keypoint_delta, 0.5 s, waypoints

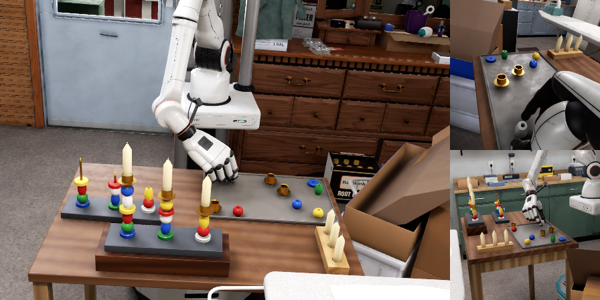R 66 844 1498, 29 89 34, 78 -1 -62, 22, tips 21 36 177, 21 98 179, 9 62 105, -14 57 94, -31 55 85. Camera 874, 4 45 89, 100 -8 0

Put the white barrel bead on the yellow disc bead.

R500500500508500494492500506t500507500i500491500m500500500r500500499l501500499
